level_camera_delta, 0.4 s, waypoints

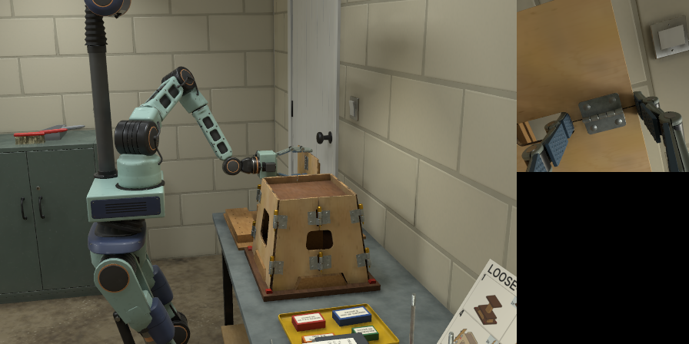R 170 495 2059, 98 1 18, 1 -100 0, 82. Base. Camera 742, 0 25 97, 100 2 0

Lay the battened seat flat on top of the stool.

R480436446480533541490 B500500500
